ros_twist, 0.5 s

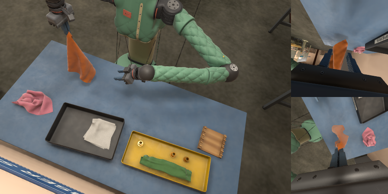R 631 -155 415, 0 0 -100, 99 -14 0, 2. L 614 92 169, 1 -82 -58, 100 1 0, 45. Base. Camera 1150 373 1089, -45 -8 -89, -35 93 9

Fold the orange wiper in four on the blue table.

right_twist: {linear: {x: 0.007, y: 0.037, z: 0.039}, angular: {x: 0.00, y: 0.01, z: 0.27}}
right_gripper: {position: 0.000}
left_twist: {linear: {x: 0.000, y: 0.001, z: 0.000}, angular: {x: 0.00, y: 0.00, z: 0.00}}
left_gripper: {position: 0.045}
cmd_vel: {linear: {x: 0.000, y: 0.000}, angular: {z: 0.000}}
